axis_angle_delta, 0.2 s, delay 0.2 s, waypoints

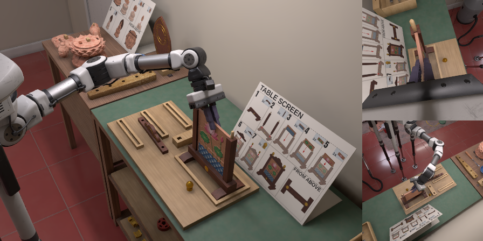R 640 -512 250, -25 -53 -81, -91 42 0, 8. Base. Camera -207 -950 1043, 64 43 -63, 56 -83 0

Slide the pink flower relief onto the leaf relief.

position: 0.0 0.0 -0.1; rotation: 0.66 -0.68 0.32 0.5; gripper: 3.0
base: 0.0 0.0 0.0
